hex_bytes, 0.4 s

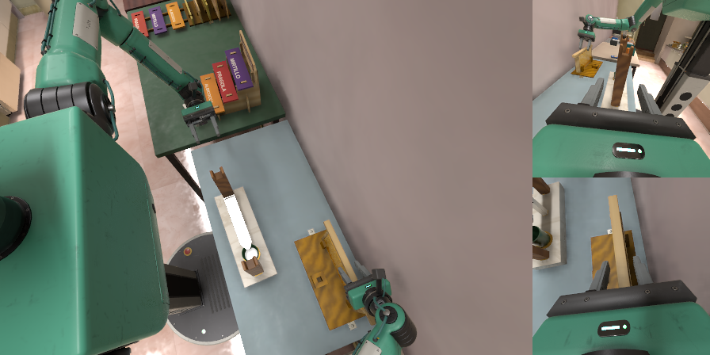R 217 840 69, -23 73 64, 94 0 34, 44. L -239 736 496, 37 10 -92, -93 0 -37, 63. Camera 984, -4 91 41, 100 5 0

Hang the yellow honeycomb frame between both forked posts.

7FC80081A8167EE810F658008008008008008006D0
